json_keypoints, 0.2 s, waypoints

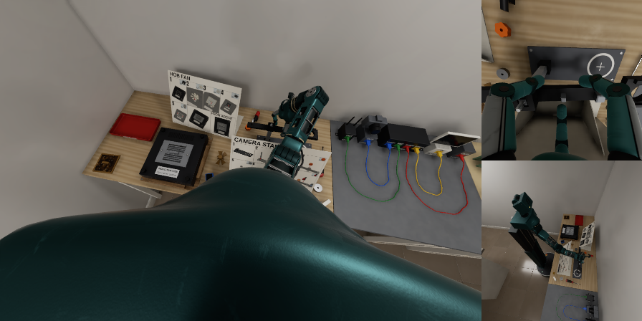R 592 -119 1030, -2 1 -100, -50 -87 0, 63, tips 0 -41 152, 35 20 152, -33 19 152. Base. Camera 89 10 1691, 40 7 -91, 17 -99 0
{"arm": {"points": [593.6, -120.1, 1150.2, 612.4, -82.6, 1030.3, 571.1, -154.8, 1030.1], "thumb": [0.0, -40.9, 152.5], "index": [35.0, 20.2, 152.3], "middle": [-33.2, 19.2, 152.4]}, "base": [0.0, 0.0, 0.000]}

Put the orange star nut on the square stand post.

{"arm": {"points": [593.7, -120.2, 1150.0, 613.6, -80.9, 1030.1, 570.1, -156.8, 1030.0], "thumb": [0.0, -42.3, 152.4], "index": [36.6, 21.5, 152.4], "middle": [-37.0, 21.2, 152.5]}}
